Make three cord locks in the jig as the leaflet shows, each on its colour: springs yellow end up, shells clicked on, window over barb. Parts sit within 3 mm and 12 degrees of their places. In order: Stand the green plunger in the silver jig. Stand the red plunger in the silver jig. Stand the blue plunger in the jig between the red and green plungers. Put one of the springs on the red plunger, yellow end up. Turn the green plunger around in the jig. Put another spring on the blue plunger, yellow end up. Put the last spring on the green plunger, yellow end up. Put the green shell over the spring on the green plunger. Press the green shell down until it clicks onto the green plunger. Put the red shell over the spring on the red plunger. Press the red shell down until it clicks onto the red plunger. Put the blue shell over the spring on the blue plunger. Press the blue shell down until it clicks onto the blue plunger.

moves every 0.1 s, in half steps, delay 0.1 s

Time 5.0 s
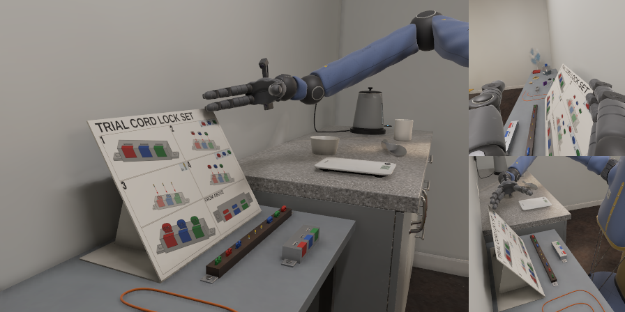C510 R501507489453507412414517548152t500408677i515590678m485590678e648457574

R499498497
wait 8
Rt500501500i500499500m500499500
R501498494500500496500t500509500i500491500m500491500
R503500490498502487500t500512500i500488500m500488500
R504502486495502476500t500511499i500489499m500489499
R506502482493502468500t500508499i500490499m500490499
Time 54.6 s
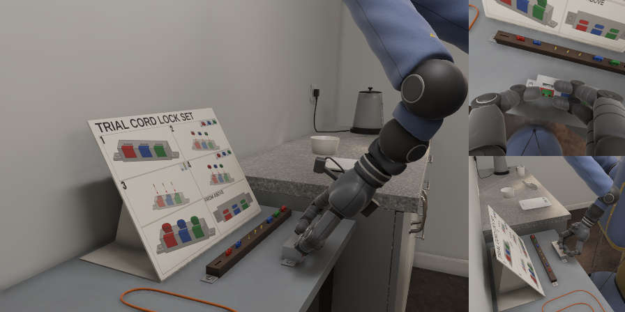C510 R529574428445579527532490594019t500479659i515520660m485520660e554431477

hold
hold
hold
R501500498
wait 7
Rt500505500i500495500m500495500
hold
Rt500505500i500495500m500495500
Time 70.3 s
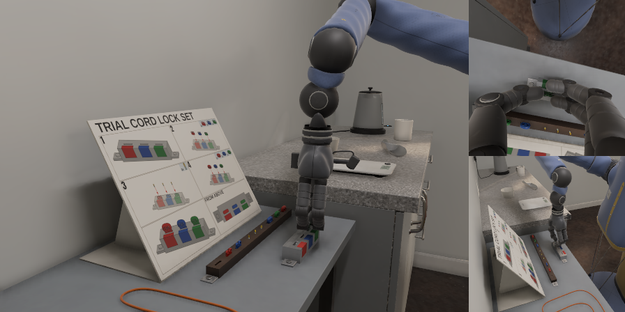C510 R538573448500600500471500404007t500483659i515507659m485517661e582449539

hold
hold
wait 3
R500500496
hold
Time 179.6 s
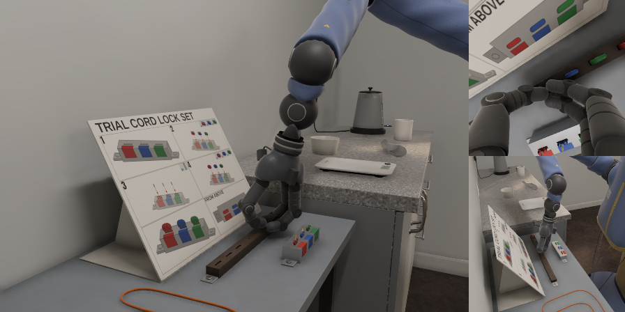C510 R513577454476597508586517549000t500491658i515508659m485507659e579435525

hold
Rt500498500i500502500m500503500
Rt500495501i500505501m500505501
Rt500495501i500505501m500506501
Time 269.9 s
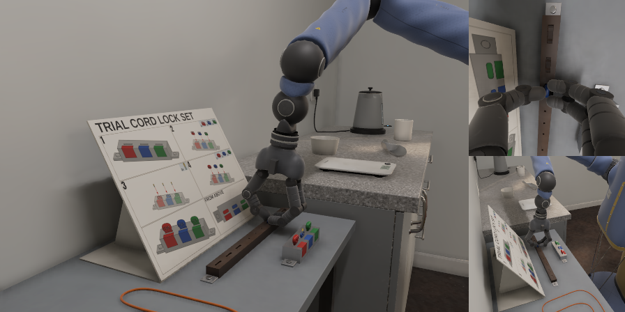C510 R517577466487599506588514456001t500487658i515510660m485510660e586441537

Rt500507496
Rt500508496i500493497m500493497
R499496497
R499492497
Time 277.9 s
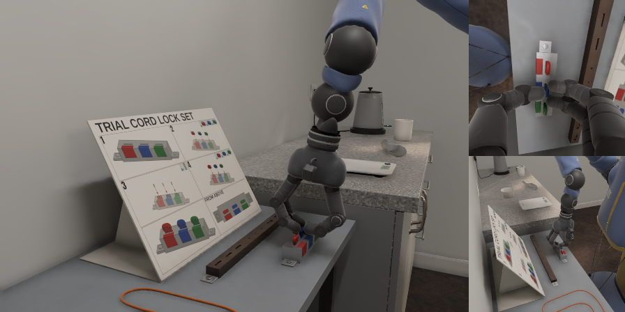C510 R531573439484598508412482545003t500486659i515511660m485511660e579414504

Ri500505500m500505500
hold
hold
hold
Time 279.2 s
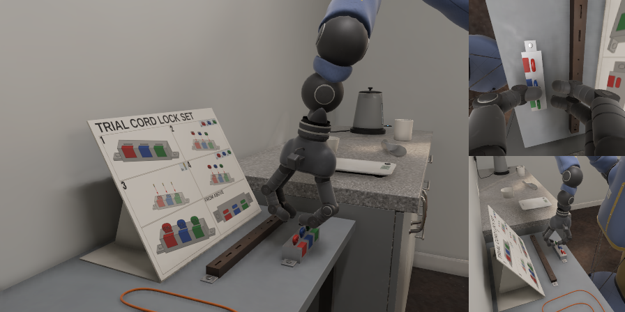C510 R527569442486599510420483558014t500481659i515517660m485517660e581412504

hold
hold
hold
R499500497
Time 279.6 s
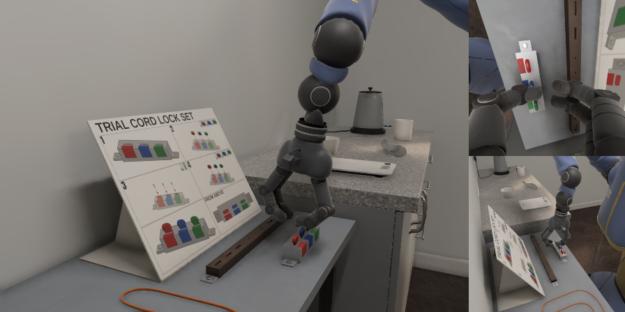C510 R526569443486599510422483560014t500481659i515517660m485517660e581413504

R499506497
R501508498
R501508498
R501512498t500499501
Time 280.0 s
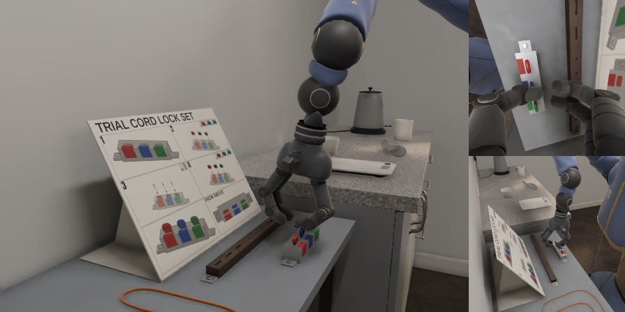C510 R526570443486599510422483560013t500482657i515517660m485517660e580413505

R501514498t500498502
R500516500t500497504
R500518500t500495505
R500520500t500494506
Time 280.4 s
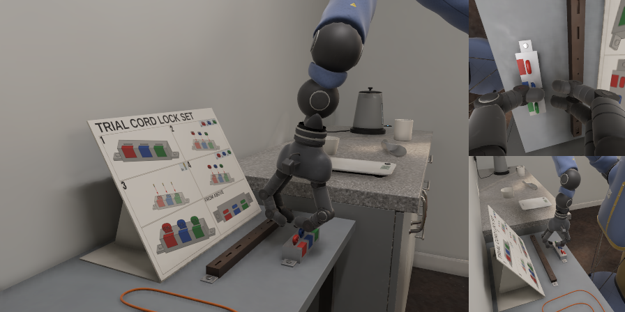C510 R527571442487599509422484560010t500485654i515517660m485517660e579414505

R500524500t500493507
R498498499502500501500t500492509
Rt500490511
hold
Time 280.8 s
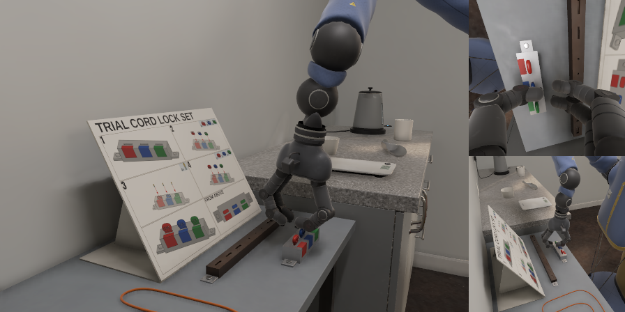C510 R526571442487599509422485560013t500482658i515517660m485517660e580415506

Rt500492506
hold
hold
hold
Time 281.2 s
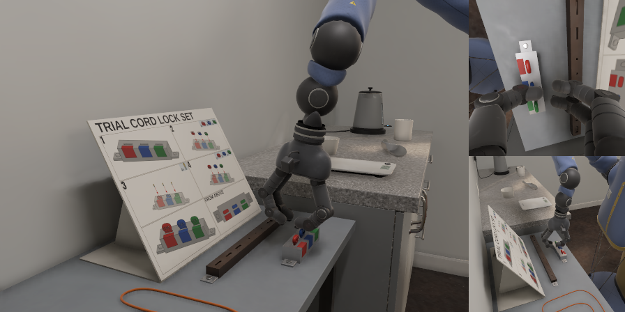C510 R526570442487599509422484560013t500482659i515517660m485517660e580414506

R501500498t500492505
R501488498
R503470495t500493504
R507452492502504504500
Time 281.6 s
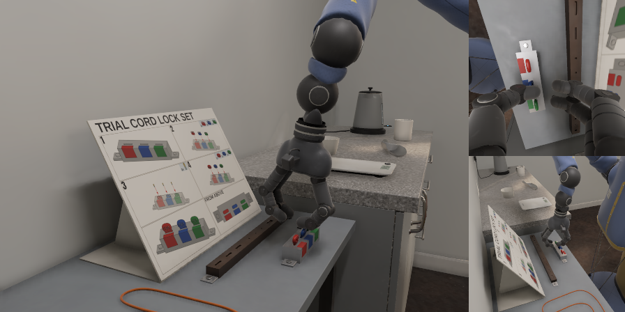C510 R527569443487599509422484560019t500476663i515517660m485517660e581413506

R520440486503516515500t500504497
R531438479502528529500t500502496i500504500m500504500e545446483
R539436474499536537500t500493497i500512500m500512500e546440465
R540438472499538537500t500485501i500520505m500520505e542438448
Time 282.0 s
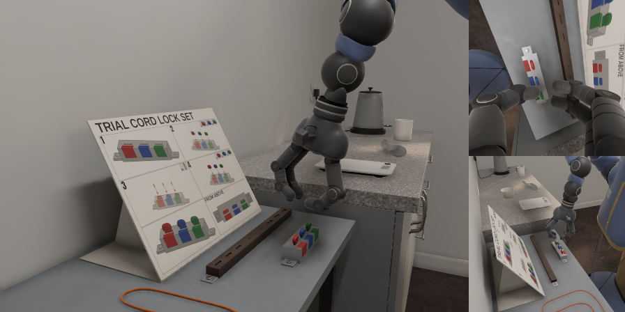C510 R531556440474596513434473570020t500477661i515519660m485519660e589404503

R535446476500532532500t500483508i500517509m500517509e533446440
R527456481499526525500t500486510i500511508m500511508e526454441
R518472485500518516500i500508507m500508507e515470455
R511484490501512510500t500495504i500505504m500505504e507482469
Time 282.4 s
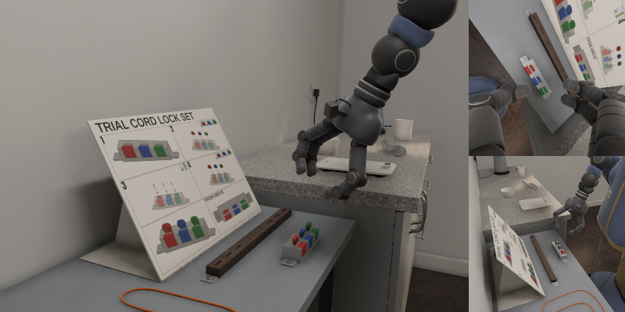C510 R538545436457588520459461583058t500458669i515538669m485538669e597392490

R505492496t500496502
Rt500501500
Rt500501499
Rt500502499
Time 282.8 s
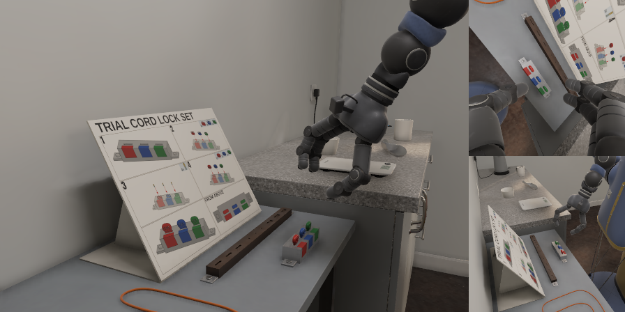C510 R538544435455587522464460584065t500455672i515543672m485543672e598389486

hold
hold
hold
hold
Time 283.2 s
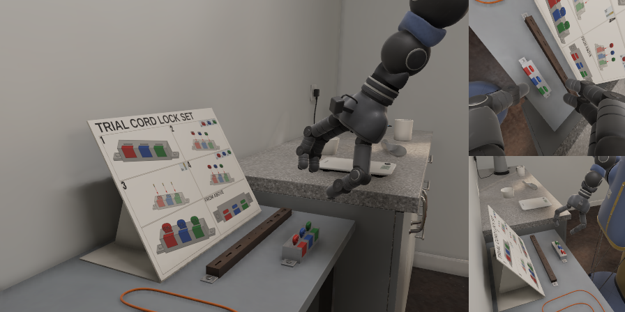C510 R538544435455587522463460584064t500456671i515543672m485543672e598389486

hold
hold
hold
hold
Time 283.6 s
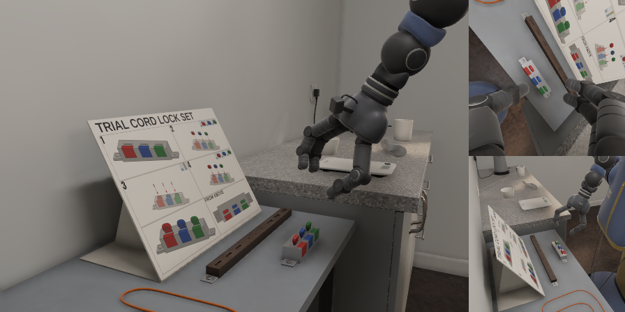C510 R538544435455587522463460584064t500456671i515543672m485543672e598389486

done
